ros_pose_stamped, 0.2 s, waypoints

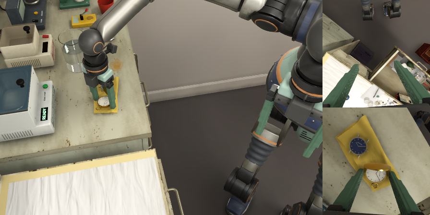R 360 -596 15, 0 0 -100, -2 100 0, 58. L 404 -73 268, 0 0 -100, 0 100 0, 80. Camera 807 -77 751, -54 -36 -76, -55 83 -1
right_pose: {position: {x: 0.3597, y: -0.5960, z: 0.0146}, orientation: {x: -0.009, y: 1.000, z: 0.002, w: 0.002}}
right_gripper: {position: 0.0576}
left_pose: {position: {x: 0.4040, y: -0.0733, z: 0.2680}, orientation: {x: 0.000, y: -1.000, z: 0.000, w: 0.000}}
left_gripper: {position: 0.0800}

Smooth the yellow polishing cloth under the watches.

right_pose: {position: {x: 0.3588, y: -0.5950, z: 0.0521}, orientation: {x: -0.007, y: 1.000, z: 0.003, w: 0.005}}
right_gripper: {position: 0.0578}
left_pose: {position: {x: 0.4041, y: -0.0736, z: 0.2680}, orientation: {x: 0.000, y: -1.000, z: 0.000, w: 0.000}}
